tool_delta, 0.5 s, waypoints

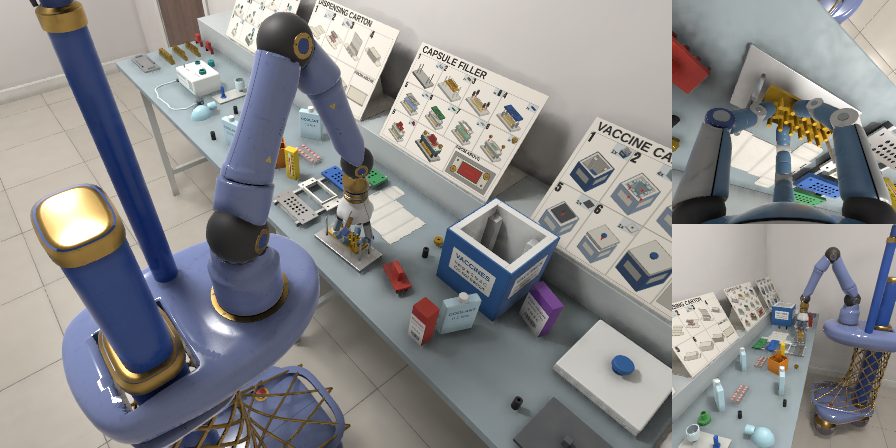R 48 851 829, 1 100 3, -68 -2 73, 24, tips 0 -19 145, 18 9 145, -18 9 146. Base. Camera 906, 0 69 72, 100 0 0

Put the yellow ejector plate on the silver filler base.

R501500504500500500485t500514493i482490490m520488488 B500500500
